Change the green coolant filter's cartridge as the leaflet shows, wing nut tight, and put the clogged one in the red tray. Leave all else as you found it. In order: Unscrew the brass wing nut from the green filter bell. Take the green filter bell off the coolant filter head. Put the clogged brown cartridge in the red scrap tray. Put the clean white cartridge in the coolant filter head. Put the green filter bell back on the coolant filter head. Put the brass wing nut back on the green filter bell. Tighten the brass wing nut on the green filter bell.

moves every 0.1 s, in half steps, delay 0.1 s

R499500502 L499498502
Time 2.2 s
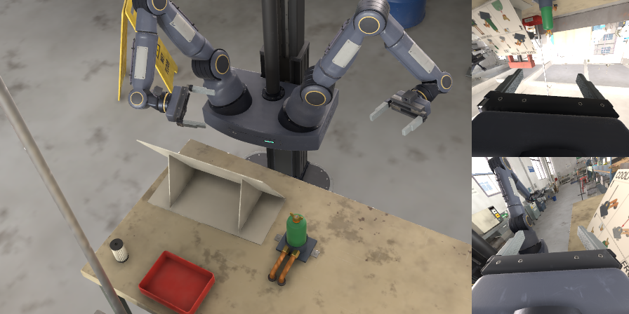C548 R456791565597507478477530407110e413730630 L588788533424507435562479425110e579729587

R499494502 L499494502
R499484502e500484500 L499484502e500484500
R499468502e499466498 L499468502e502468501
R499454502e500456500 L499454502e500456500
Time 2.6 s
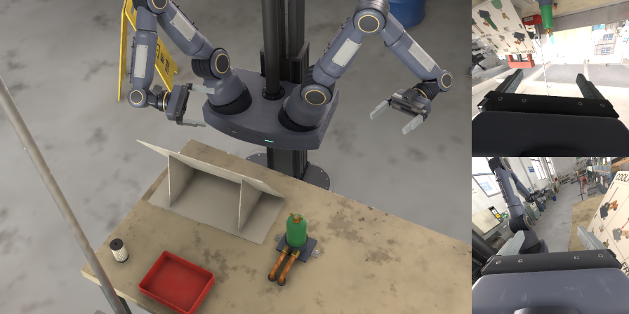C548 R456789565597507478477530407110e413729631 L588786533424508435562480425110e579727587

R499444502e504454507 L499444502e494452500
R499446502e504454507 L499444502e494454500
R499454502e501456502 L499454502e498456501
R501460502e499458498 L499460502e502460501
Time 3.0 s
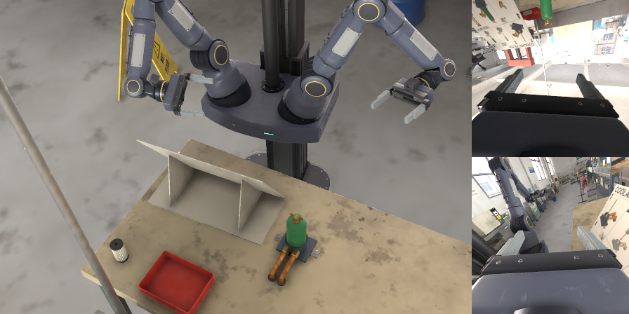C548 R455778565597507478477530407110e413719631 L588775533424508435562479425110e578718587

R501460502e499458498 L499460502e502458499
R499456502e500456500 L499456502e500456500
R499456502e500458500 L499456502e500458500
R499458502e499458498 L501458502e502458501
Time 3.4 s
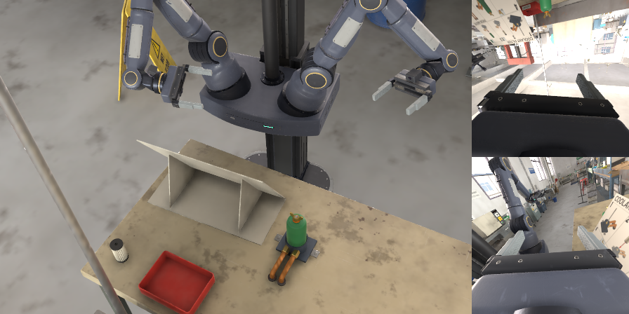C548 R456769565597507478477530407110e413710631 L588766533424508435562480425110e578709587

R499470502e494462490 L499468502e509462498
R499486502e494478492 Le507478498
hold
hold
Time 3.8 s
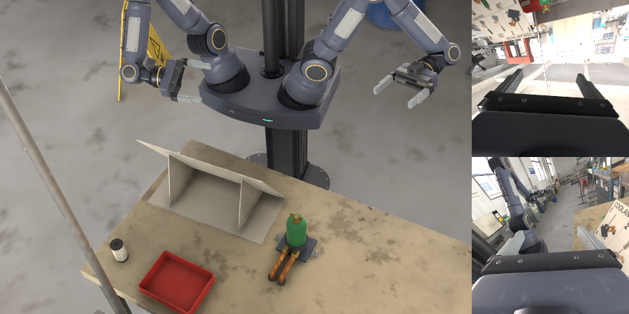C548 R456764565597507478477530407110e412703630 L588761533424508435562479425110e579701587

hold
hold
hold
B504505500
B511514500
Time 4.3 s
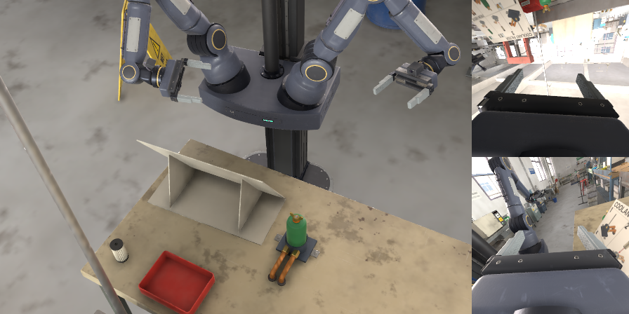C548 R456764565597507478477530407110e412703630 L588761533424508435562480425110e579702587

L502500499 B519524500
B527534500
B533542499
B538548499
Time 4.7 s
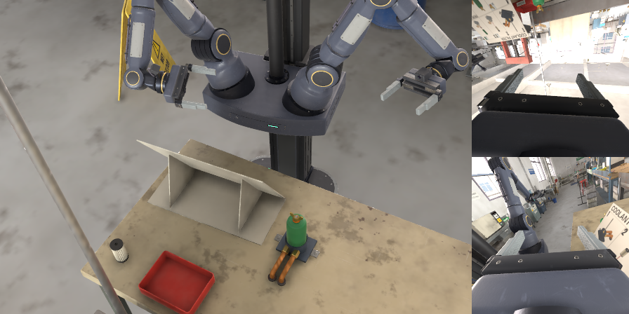C548 R461764556597507478477529407110e418703620 L593761524424508435562479425110e585702577

B540550500
B540550500
B538548499
B534543499
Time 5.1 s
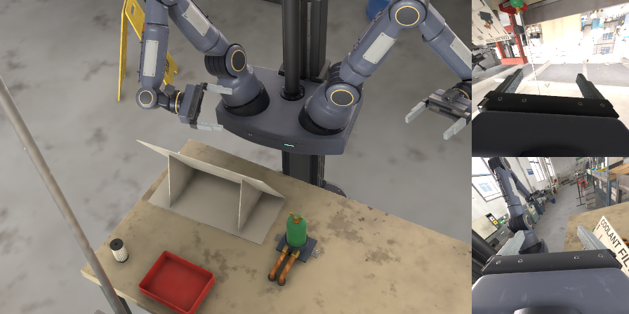C548 R474764532597507478476530407110e431703597 L606761500424508435562480425110e597702554

B529537500
B522528500
B514518500
hold
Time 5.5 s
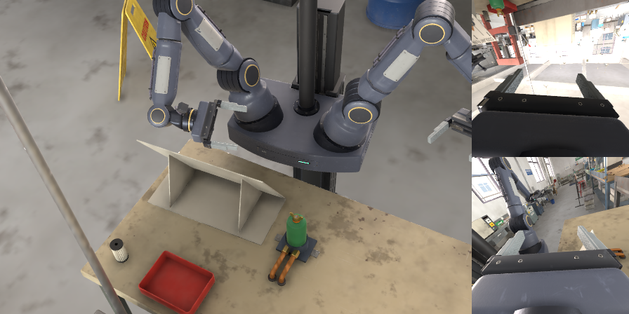C548 R483764514597507478476530407110e440703580 L616761482424508436562480424110e607702536

hold
hold
hold
hold
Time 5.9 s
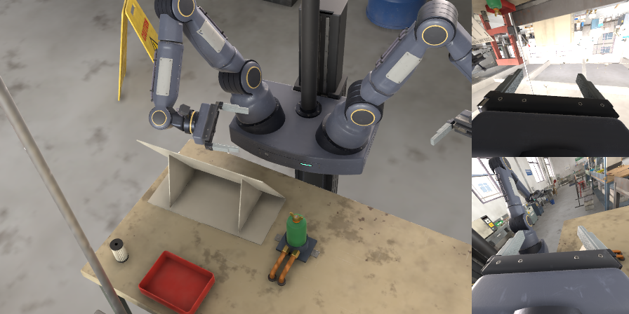C548 R484764513597507477476530407110e441703578 L616761481424508435562479424110e608701534

hold
hold
L498498501
R498498499495502505500 L483502493498502493500
R497498497491502510500 L466504482495502488497
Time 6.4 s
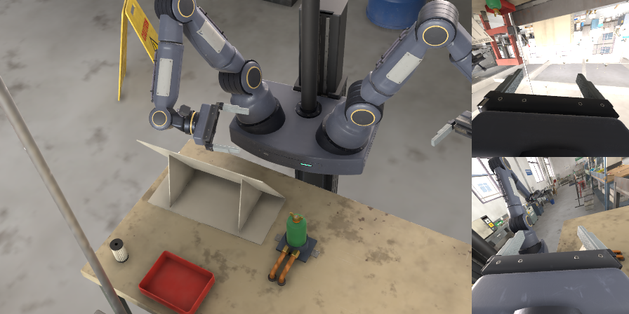C548 R484764513597507477476530407110e441703578 L616761480424508435562480424110e608702534

R498498493485504516500 L445508468493504479500
R496498491479506521500 L429510457491506474494
R494498490476506526500 L419512450488506470500
R493496488475506528496 L412514446487506467500
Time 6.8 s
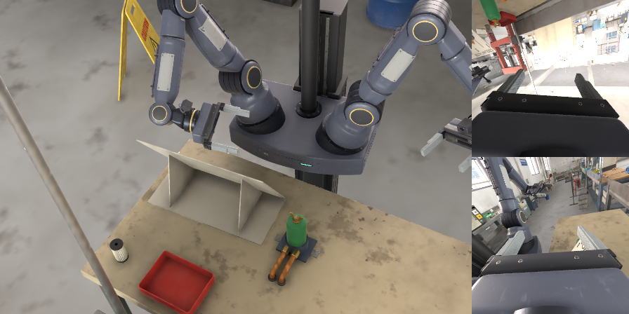C548 R484764511595515473471517406110e444701581 L606763473423515437556468424104e602699535

R493496488475506528500 L410516445487508465500
R493498488475506528495 L412514446487508465495
R495498488475504528500 L413514448487508465500
R495498488475504528500 L414516451489508466497
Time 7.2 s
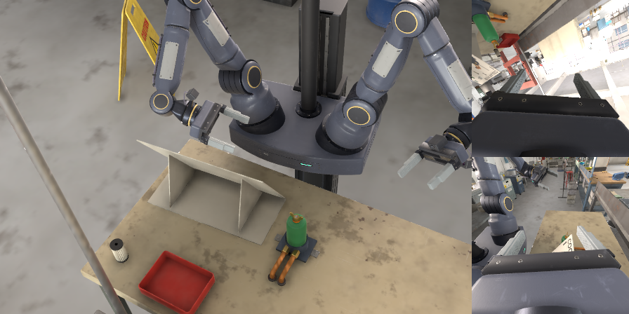C548 R482764508589529466466493406105e448699588 L587766461425527440542449425099e594696539

R493498488477502531500 L414518453490510464500
R493500490479502531500 L417518456489512466497
R494500490479502531500 L420516459489512466500
R494500490478500533497 L424516462491514466497
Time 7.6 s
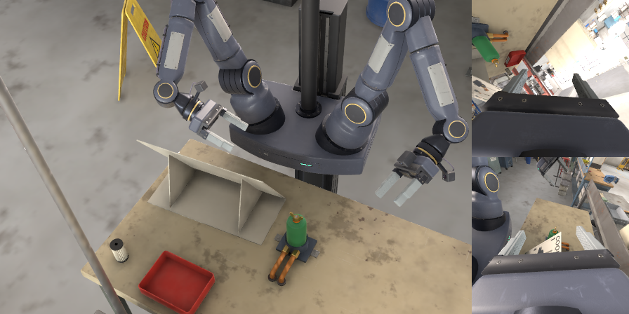C548 R481763505581541458469471410105e451698594 L569770451429541443521435427093e593695541

R494500490480498534500 L424518466491514466500
R493500490480498534500 L428520467491516466497
R493502490480498534496 L431520472493516467500
R494502492482498534500 L432518474493518467497
